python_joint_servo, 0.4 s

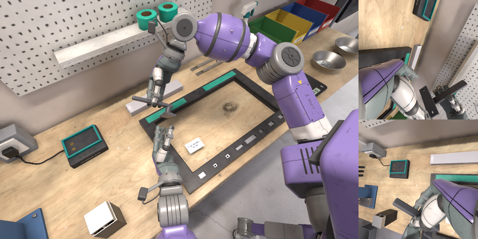R joints -8 125 53 66 137 -82 79, 576 -303 281, 5 89 -45, 50 -41 -76, 13, tips 15 28 124, 21 56 125, 4 57 125, -12 56 123. L joints 98 9 -61 96 60 -31 159, 532 -245 222, 0 -88 47, -50 40 77, 95, tips 15 9 124, 21 -100 126, 4 -102 125, -12 -103 122. Torso joints 328. Camera 427 33 692, 12 -56 -82, -99 -17 -2
right.servo_j([-0.136, 2.184, 0.933, 1.148, 2.399, -1.431, 1.388])
right.gripper.move(0.013)
right.move_thumb(0.015, 0.028, 0.124)
right.move_index(0.021, 0.056, 0.125)
right.move_middle(0.004, 0.057, 0.125)
right.move_ring(-0.012, 0.056, 0.123)
left.servo_j([1.708, 0.153, -1.059, 1.675, 1.046, -0.533, 2.768])
left.gripper.move(0.095)
left.move_thumb(0.015, 0.009, 0.124)
left.move_index(0.021, -0.100, 0.126)
left.move_middle(0.004, -0.102, 0.125)
left.move_ring(-0.012, -0.103, 0.122)
torso.move(0.328)

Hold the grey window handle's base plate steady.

right.servo_j([-0.137, 2.186, 0.933, 1.147, 2.399, -1.432, 1.387])
right.gripper.move(0.000)
right.move_thumb(0.016, 0.049, 0.117)
right.move_index(0.020, 0.042, 0.119)
right.move_middle(0.005, 0.053, 0.124)
right.move_ring(-0.012, 0.051, 0.120)
left.servo_j([1.769, 0.100, -1.078, 1.614, 1.071, -0.542, 2.773])
left.gripper.move(0.082)
left.move_thumb(0.015, 0.001, 0.125)
left.move_index(0.021, -0.099, 0.126)
left.move_middle(0.004, -0.095, 0.125)
left.move_ring(-0.012, -0.095, 0.122)
